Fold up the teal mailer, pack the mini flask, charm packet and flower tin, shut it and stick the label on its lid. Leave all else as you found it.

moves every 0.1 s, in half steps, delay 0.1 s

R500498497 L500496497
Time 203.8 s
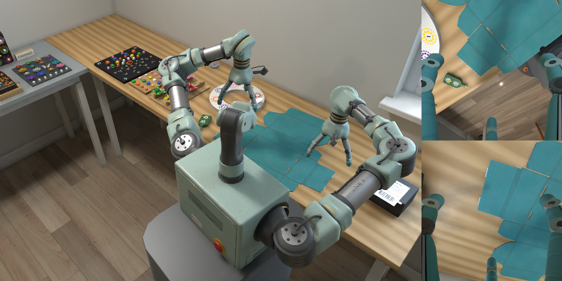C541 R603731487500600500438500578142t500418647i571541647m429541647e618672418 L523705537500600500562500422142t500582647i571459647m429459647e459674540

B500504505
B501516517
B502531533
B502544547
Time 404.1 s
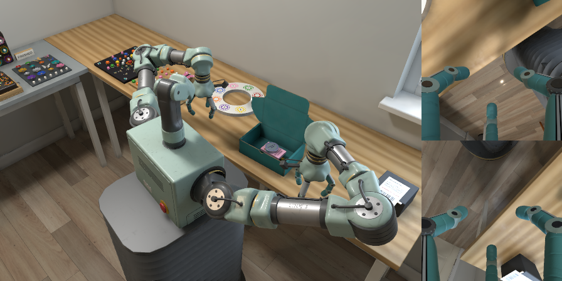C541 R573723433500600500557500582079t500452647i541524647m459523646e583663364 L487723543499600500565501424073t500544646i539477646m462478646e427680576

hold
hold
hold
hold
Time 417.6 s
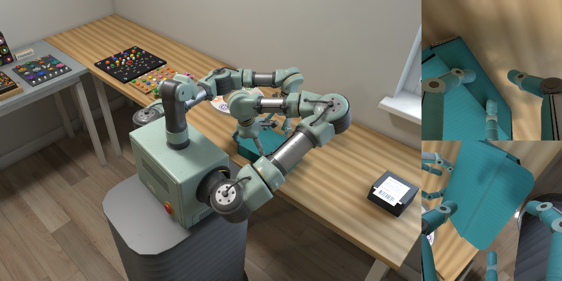C541 R534722493528591530439541432110t500437646i554532647m446531647e578654442 L566746537488598487566518573054t500535646i530482646m470483646e503694552

hold
R498518499 L497494498
R499536502e515544517 L496490499
R502538504e519548515
R507524508e513538510
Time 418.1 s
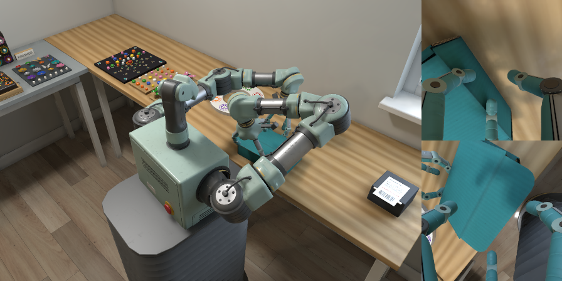C541 R534725493528591530439541432110t500437646i554532647m446531647e578656444 L566746537488598487566518573054t500535646i530482647m470483646e503694552

R508514509 L498496499
R508514509
R508516509
R510518510
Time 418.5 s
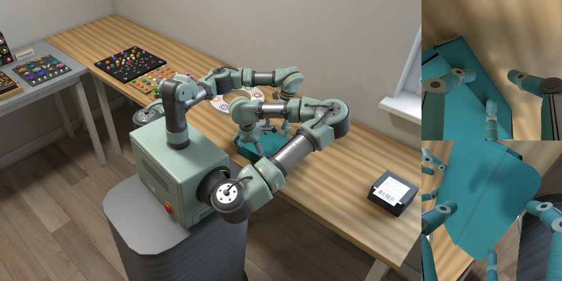C541 R536729495527591530439541432110t500437646i555532647m446532647e580661445 L566745537488598487566518573054t500535646i530482647m470482646e503693552

R512518514i500499500m500499500
R513518515i500498500m500498500
R516516518i499497500m500496500
R518516519i499496500 Li500498500m499497501
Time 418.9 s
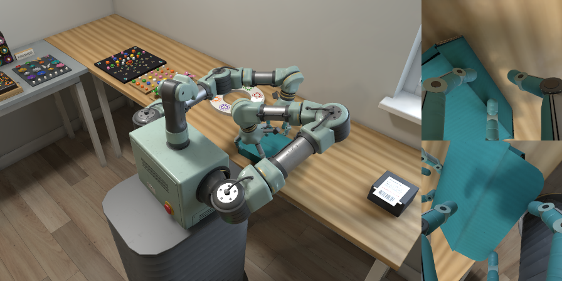C541 R538733497527592529438540432113t500437646i555535646m446535646e581666446 L566745537488598487566517573052t500535646i530485647m470485646e503693552

R516510515i499495500m500494500 Li500497499
Ri499494501m500493501 Li500496499m499495501
Ri499494501m500492501 Li500495500
Ri499494501 Lm499494501
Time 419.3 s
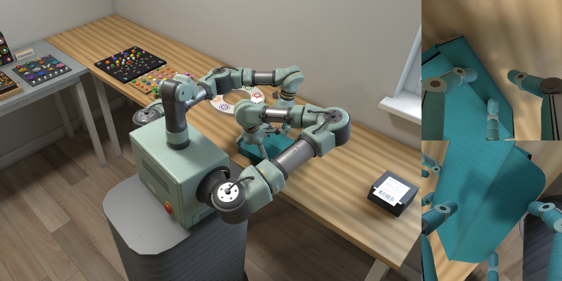C541 R540735499527592529438540432112t500437646i555534646m445535646e582668446 L566745537488598487566517573052t500535646i530485646m470485646e503693552

Ri499494500m501493501 Li500495501
Rm501493501 Li500495501m499493501
Li500495501
Li500495501
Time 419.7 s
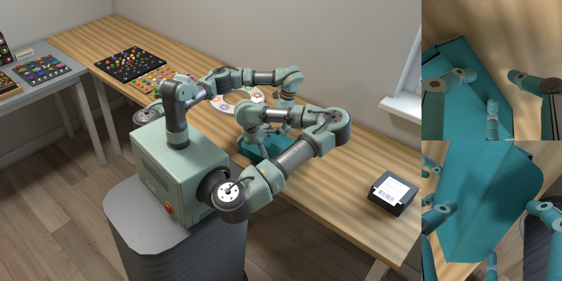C541 R540735499527592530439540432110t500437646i555531646m445531647e582669446 L566745538488598487566517573053t500535646i530484646m470484647e503693552

Lm498494500
Lm498494500
Ri499497501 Li500495500
Ri499498501m502496500 L495500493500500500500
